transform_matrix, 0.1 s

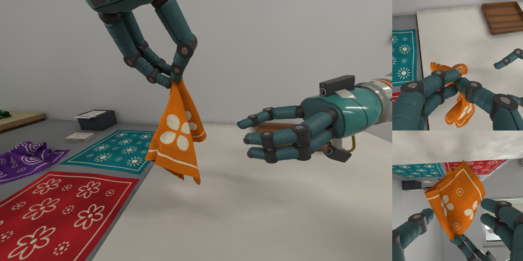R 417 -48 963, -1 94 -34, -100 -1 0, 63, tips 0 -41 146, 12 39 146, -12 40 147. L 422 81 1051, 59 -20 -79, -26 -97 5, 0, tips 0 6 143, 12 -6 145, -12 -6 145. Base. Head 8 24. Camera 199 13 1058, 91 13 -41, 14 -99 0
right matrix: 0.003 -1.000 -0.008 0.417 -0.339 -0.009 0.941 -0.048 -0.941 0.000 -0.339 0.963; gripper: 0.063; thumb: 0.000 -0.041 0.146; index: 0.012 0.039 0.146; middle: -0.012 0.040 0.147
left matrix: 0.769 -0.256 0.586 0.422 -0.169 -0.965 -0.199 0.081 0.616 0.054 -0.786 1.051; gripper: 0.000; thumb: 0.000 0.006 0.143; index: 0.012 -0.006 0.145; middle: -0.012 -0.006 0.145
base: 0.000 0.000 0.000
head: 0.138 0.417

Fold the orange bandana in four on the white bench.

right matrix: 0.003 -1.000 -0.009 0.416 -0.342 -0.009 0.940 -0.050 -0.940 0.000 -0.342 0.964; gripper: 0.066; thumb: 0.000 -0.042 0.146; index: 0.012 0.041 0.146; middle: -0.012 0.041 0.147
left matrix: 0.733 -0.403 0.548 0.421 -0.287 -0.913 -0.288 0.082 0.617 0.054 -0.785 1.051; thumb: 0.000 -0.002 0.139; index: 0.012 0.001 0.142; middle: -0.012 0.001 0.142
